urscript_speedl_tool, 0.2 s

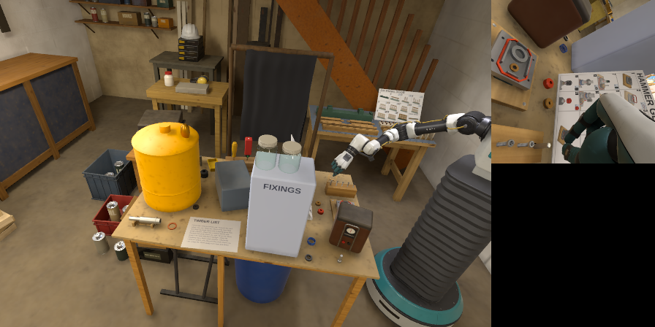R 548 898 1214, -35 92 15, -55 -7 -83, 0, tips 15 37 123, 17 51 125, 6 44 66, -9 41 58, -22 40 53. Base. Camera 1038, 3 57 82, 100 -5 0

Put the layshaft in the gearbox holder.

speedl(in_tool([0.000, 0.000, 0.000, 0.00, 0.00, 0.00]), a=5)
rq_move(221)
set_thumb([0.000, -0.028, 0.005])
set_index([-0.005, 0.037, 0.001])
set_middle([0.000, -0.002, 0.015])
set_ring([0.000, -0.004, 0.019])
set_little([-0.001, 0.000, 0.015])
set_base([0.000, 0.000, 0.00])
